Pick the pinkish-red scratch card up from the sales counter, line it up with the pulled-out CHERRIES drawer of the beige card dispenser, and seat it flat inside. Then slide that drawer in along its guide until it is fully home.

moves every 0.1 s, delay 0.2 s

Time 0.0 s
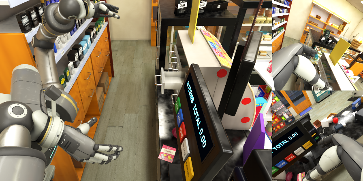C537 R479594327547552571565534432081t513490603i518589604m503590605r489590602l476588586e456593242 L477556459591539514513506401081t513510603i518411604m503411605r489410602l476412586e387589463

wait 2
Li501500500r500509501l500502501
Lm501500500r500536496l502520506
Li502500500m502500500r502553473l505545497
Lr502543457l506551473
Lr502519464l503531461
Ll501509472
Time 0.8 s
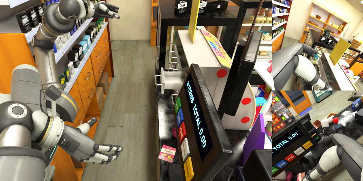C537 R479593327547552571565534432081t513490603i518589604m503590605r489590602l476588586e456593242 L477556459591539514513506401081t513510603i519411604m504411605r489448595l479436591e387589463

Lr500500495l501500489
Li500501501r500499495l501499495
L507511495503504502500t500497501i500506501m500504500
L517529487506510505500t500493501i500510501m500507500
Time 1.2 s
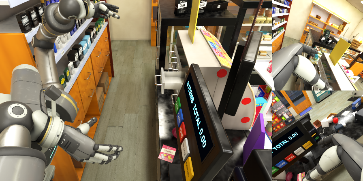C537 R479593327547552571565534432081t513490603i518589604m503590605r489590602l476588586e456593242 L477556459591539514513506401081t513511603i520411604m505411605r491467560l482468554e387589463

L524541482509513507500t500490501i500510500m500510500l500500499
L526544480510514507500t500494500m500505500
L525543479509514507500t500496500i500500499m500505500
L524543479509514508500i500499500m500501500
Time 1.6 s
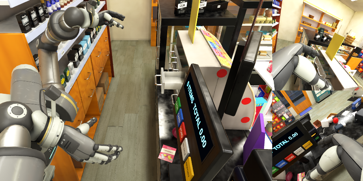C537 R479594327547552571565534432081t513490603i518589604m503590605r489590602l476588586e456593242 L483566455590544507500514401071t513504605i520422606m505418605r491466556l482467550e390595468

L524543481510515508500t500491501i500504500m500505500r500500499l500500499e516519510
L524542482510515507500t500498500i500501500m500502500r501500500l500501500
L522542485509515507500t500496500i500501500m500502500r500499500
L521541487508515507500t500502500i500498500r500500501l500500501e507517506
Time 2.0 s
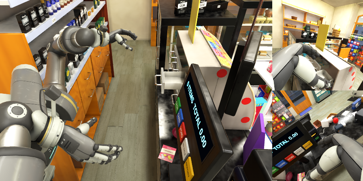C537 R479593327547552571565534432081t513490603i518589604m503590605r489590602l476588586e456593242 L494586445584553495477527407063t513498605i520424605m505422605r492466555l482467550e397603473

L519540490508515506500t500502500e497509502
L516540493509515506500
L514539497509516505500
L513538500508516505500
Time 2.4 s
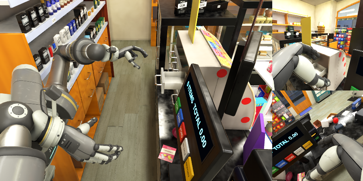C537 R479594327547552571565534432081t513490603i518589604m503590605r489590602l476588586e456593242 L503604439576563484454535419061t513497605i520424605m505424605r492466556l482467550e401610476

L511538503507516505500
L511538504507517505500
L510537504507517504500
L510537504507516504500
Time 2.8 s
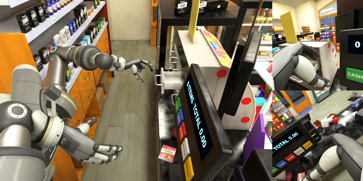C537 R479593327547552571565534432081t513490603i518589604m503590605r489590602l476588586e456593242 L508621438566571475433540437062t513498605i520424605m505424605r492466556l482467551e396611475

L510537505507516504500
L511537504507517505500
L511537504507517505500
L511536503507516504500
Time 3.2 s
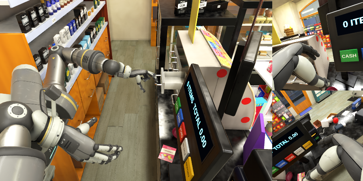C537 R479593327547552571565534432081t513490603i518589604m503590605r489590602l476588586e456593242 L512638440554578468418541461062t513498605i520424605m505424605r492466556l482467551e396609475

L510536501508515504500
L510537499508514504500
L511537498508512503500
L511539496509511503500
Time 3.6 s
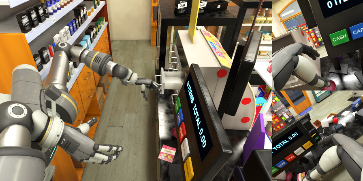C537 R479593327547552571565534432081t513490603i518589604m503590605r489590602l476588586e456593242 L516654441540585466408538487062t513498605i520424605m505424605r492466556l482467551e405604474

L511540493509510503500
L512540490509509503500
L511536490508506503500
L508528491507504502500
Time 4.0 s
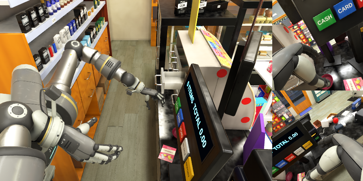C537 R479593327547552571565534432081t513490603i518589604m503590605r489590602l476588586e456593242 L521671440530591471406534507062t513498605i520424605m505424605r492466556l482467551e420604474

L506522492506503501500
L506520492505503500500
L506520493505502500500
L506519494505501501500
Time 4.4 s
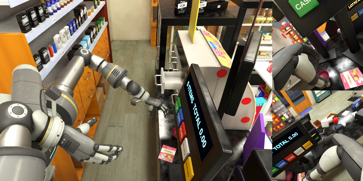C537 R479593327547552571565534432081t513490603i518589604m503590605r489590602l476588586e456593242 L525684436525594479406529518062t513498605i520424605m505424605r492466556l482467551e427617477

L505518494505502501500
L505518492504503501500
L506520492504502501500e522497493
L509528490507503501500e529500490
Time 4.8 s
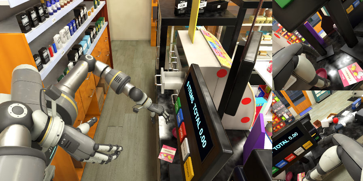C537 R479593328547552571565534432081t513490603i518589604m503590605r489590602l476588586e456593242 L527693433524596486406526523062t513498605i520424605m505424605r492466556l482467551e432624476

L512537486509505501500e536506487
L512542483510505501500e540509483
L511543483510505502500e542509479
L511541484510505502500e546501472
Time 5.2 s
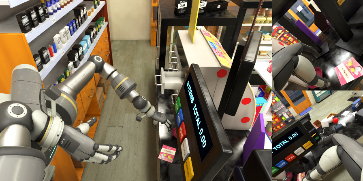C537 R478593327547552571565534432081t513490603i518589604m503590605r489590602l476588586e456593242 L531705429521597494407522530062t513498605i520424605m505424605r492466556l482467551e444624472

L511539486509504501500e552493462
L508523490506503500500e537492470
L503507497e514496487
L499500501
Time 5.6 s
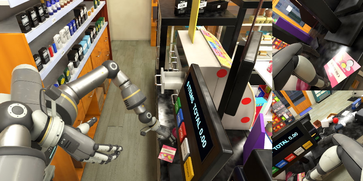C537 R478593328547552571565534432081t513490603i518589604m503590605r489590602l476588586e456593242 L536723423519598507409515540062t513498605i520424605m505424605r492466556l482467551e465625460

hold
hold
hold
hold
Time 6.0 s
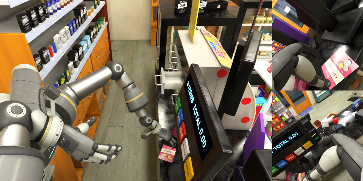C537 R478593328547552571565534432081t513490603i518589604m503590605r489590602l476588586e456593242 L536725422519598509410514541062t513498605i520424605m505424605r492466556l482467551e468624457

L500499501
hold
hold
hold
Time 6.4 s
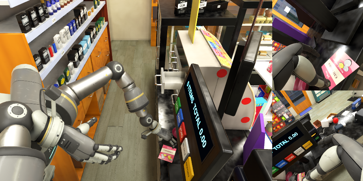C537 R478593327547552571565534432081t513490603i518589604m503590605r489590602l476588586e456593242 L537725422519598509410514541062t513498605i520424605m505424605r492466556l482467551e468624457

L500500500
L500500501
L500497506501499499500
L498492514502498498500
L495487524503497497500
